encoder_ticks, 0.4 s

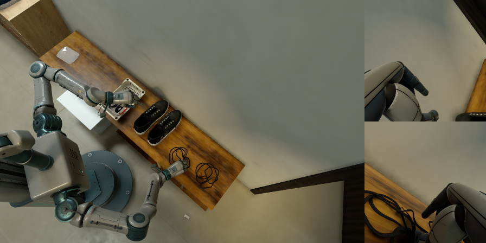R joints 93 42 38 100 -43 62 -57, 626 -174 431, 59 7 -81, 80 11 59, 9, tips 14 27 122, 15 67 123, 6 36 87, -9 32 79, -18 32 70. L joints 116 86 77 143 -116 -58 75, 495 161 734, 48 -14 -87, -83 25 -50, 13, tips 15 -25 122, 15 -70 123, 6 -36 87, -8 -31 78, -18 -33 70. Torso joints 439. Camera 466 -383 1849, 18 31 -94, 91 -42 4
3109,2524,2480,3181,1559,2756,1397,9,14,27,122,15,67,123,6,36,87,-9,32,79,-18,32,70,3364,3030,2922,3680,727,1388,2896,13,15,-25,122,15,-70,123,6,-36,87,-8,-31,78,-18,-33,70,439

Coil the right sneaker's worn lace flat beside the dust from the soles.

3125,2534,2476,3197,1564,2755,1390,9,15,28,122,15,68,123,6,36,87,-9,31,78,-18,32,71,3364,3031,2922,3681,727,1388,2896,13,15,-25,122,15,-70,123,6,-37,86,-9,-32,78,-18,-32,70,439
